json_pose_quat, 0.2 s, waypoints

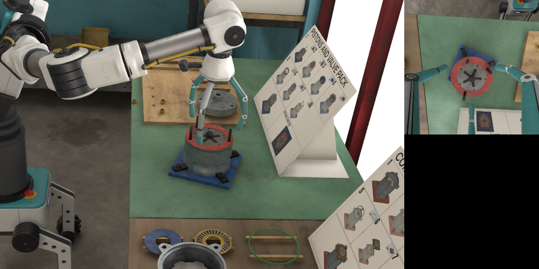R 613 -473 124, 0 0 -100, 49 87 0, 134, tips 0 -74 199, 63 37 200, -63 37 199. Base. Camera 352 -1747 908, 16 83 -53, 99 -13 9
{"arm": {"position": [0.613, -0.473, 0.124], "rotation": [0.000, -0.251, -0.968, -0.001], "gripper": 0.134, "thumb": [0.000, -0.074, 0.199], "index": [0.063, 0.037, 0.200], "middle": [-0.063, 0.037, 0.199]}, "base": [0.000, 0.000, 0.000]}

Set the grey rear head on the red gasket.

{"arm": {"position": [0.623, -0.432, 0.163], "rotation": [0.001, -0.245, -0.970, -0.001], "index": [0.064, 0.037, 0.200], "middle": [-0.063, 0.036, 0.199]}}
